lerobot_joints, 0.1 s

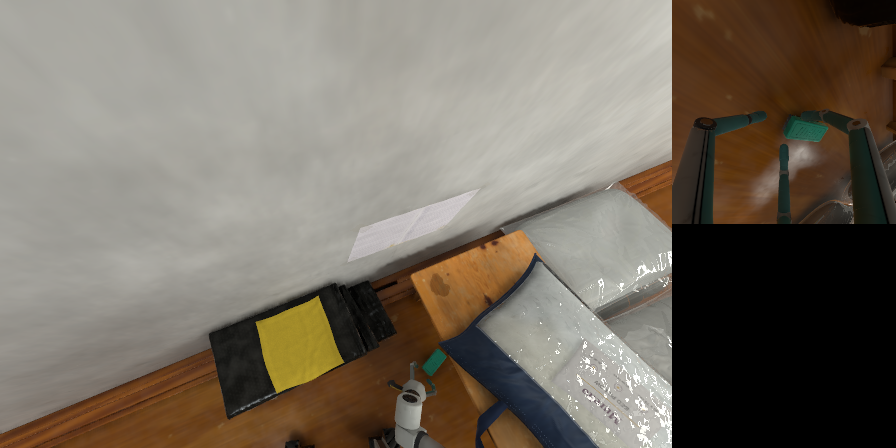R joints 23 34 -58 80 -16 -61 130, 420 -331 64, 25 -38 -89, 48 -75 46, 60, tips 0 -37 200, 31 18 200, -31 18 199. Torso joints 21. Base. Head -6 66. Camera 506 -12 1448, 40 -4 -91, -10 -99 0
{"j1.pos": 23.2, "j2.pos": 34.0, "j3.pos": -58.2, "j4.pos": 80.0, "j5.pos": -16.4, "j6.pos": -61.1, "j7.pos": 129.6, "grip.pos": 34, "thumb_x.pos": 0.0, "thumb_y.pos": -36.8, "thumb_z.pos": 199.7, "index_x.pos": 31.3, "index_y.pos": 18.4, "index_z.pos": 199.7, "middle_x.pos": -31.3, "middle_y.pos": 18.2, "middle_z.pos": 199.4, "t1.pos": 20.6, "forward.pos": 0.0, "left.pos": 0.0, "turn_left.pos": 0.0, "pan.pos": -5.8, "tilt.pos": 65.8}

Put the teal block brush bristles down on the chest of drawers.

{"j1.pos": 26.6, "j2.pos": 37.9, "j3.pos": -64.2, "j4.pos": 81.5, "j5.pos": -15.5, "j6.pos": -61.3, "j7.pos": 132.2, "grip.pos": 35, "thumb_x.pos": 0.0, "thumb_y.pos": -36.6, "thumb_z.pos": 199.7, "index_x.pos": 32.0, "index_y.pos": 18.0, "index_z.pos": 199.4, "middle_x.pos": -31.1, "middle_y.pos": 18.2, "middle_z.pos": 199.6, "t1.pos": 20.9, "forward.pos": -0.2, "left.pos": 0.2, "turn_left.pos": 0.0, "pan.pos": -5.8, "tilt.pos": 65.8}
